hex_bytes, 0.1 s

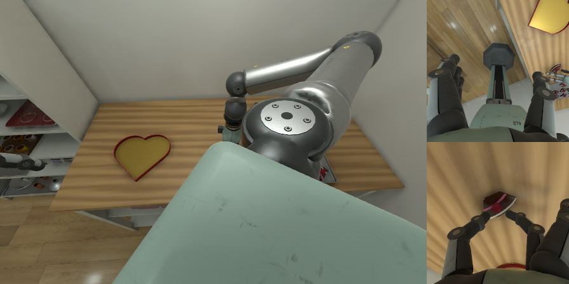R 77 609 403, 1 100 -2, -17 -1 -98, 28, tips 0 -24 145, 23 102 129, 0 22 147, -23 102 129. L -333 239 61, 0 100 0, 50 0 87, 126, tips 0 76 145, 23 -74 147, 0 -74 147, -23 -74 147. Base. Head -60 54. Camera 1464, 0 81 58, 100 0 0

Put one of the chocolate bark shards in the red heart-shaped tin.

8037FB805800800800C79800800800800800800800800800800800800800800800800800800000800800800800800800800800800800800800800800800800800
